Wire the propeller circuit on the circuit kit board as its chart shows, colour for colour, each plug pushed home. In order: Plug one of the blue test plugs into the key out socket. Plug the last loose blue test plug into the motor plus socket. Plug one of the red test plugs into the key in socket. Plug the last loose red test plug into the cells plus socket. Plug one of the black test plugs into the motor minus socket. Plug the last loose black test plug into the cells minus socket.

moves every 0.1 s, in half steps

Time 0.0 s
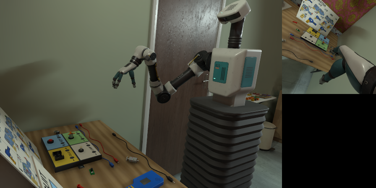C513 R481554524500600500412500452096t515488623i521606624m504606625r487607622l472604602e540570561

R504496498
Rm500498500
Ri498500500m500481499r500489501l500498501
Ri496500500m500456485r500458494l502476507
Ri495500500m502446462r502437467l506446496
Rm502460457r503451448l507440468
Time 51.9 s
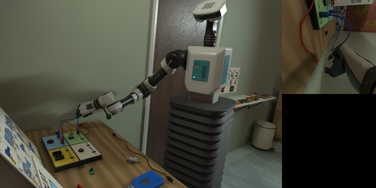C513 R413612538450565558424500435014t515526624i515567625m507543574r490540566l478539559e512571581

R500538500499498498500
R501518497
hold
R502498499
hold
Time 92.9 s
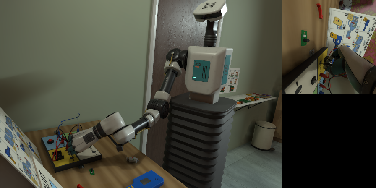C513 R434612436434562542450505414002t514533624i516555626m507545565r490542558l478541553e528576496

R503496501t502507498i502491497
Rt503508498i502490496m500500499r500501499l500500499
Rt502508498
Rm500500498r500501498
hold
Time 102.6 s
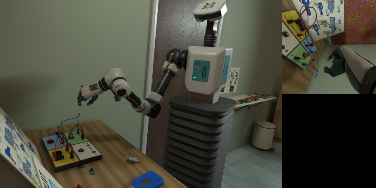C513 R433573483458575552418495442013t515527625i515568625m506543574r490540566l478540559e519582515

done
